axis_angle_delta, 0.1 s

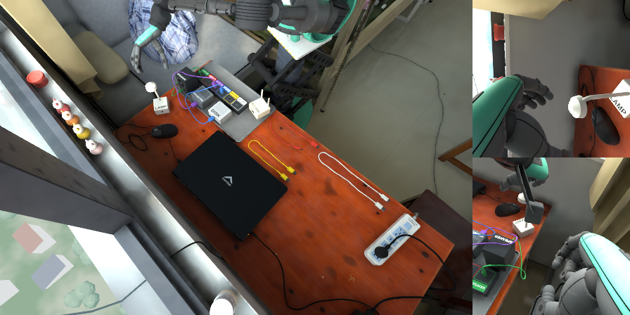R 464 -221 229, -9 36 -93, 97 26 0, 14, tips 17 27 106, 17 68 108, 6 43 74, -10 40 66, -22 39 59. L 636 -17 220, 21 62 -76, -95 31 -1, 78, tips 15 0 125, 21 -93 125, 4 -93 125, -13 -94 121, -27 -95 107. Base. Camera 678 723 878, -18 -37 -91, -87 50 -3

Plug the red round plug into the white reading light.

right position: -0.1 0.2 0.1; rotation: -0.91 -0.42 -0.02 0.2; gripper: 1.4; thumb: 0.0 0.0 0.0; index: 0.0 0.0 0.0; middle: 0.0 0.0 0.0; ring: 0.0 0.0 0.0; little: 0.0 0.0 0.0
left position: -0.1 0.2 0.1; rotation: -0.87 -0.49 -0.02 0.2; thumb: 0.0 0.0 0.0; index: 0.0 0.0 0.0; middle: 0.0 0.0 0.0; ring: 0.0 0.0 0.0; little: 0.0 0.0 0.0
base: 0.9 -3.1 0.1
